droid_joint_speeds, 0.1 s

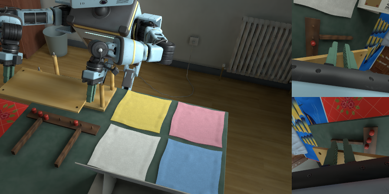R joints 140 35 -87 83 80 -83 -44, 685 -207 218, 48 2 -88, -88 -4 -48, 15. L joints 140 32 -86 85 78 -86 -35, 670 173 217, 47 1 -88, 88 2 47, 15. Torso joints 262. Base. Camera 1453 595 981, -74 -18 -65, -29 96 7

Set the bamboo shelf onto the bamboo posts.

[0.00, 0.06, 0.01, 0.12, 0.00, -0.02, 0.06, 0.86, 0.00, 0.05, 0.01, 0.11, 0.00, -0.02, 0.06, 0.86, 0.000, 0.000, 0.000, 0.00]
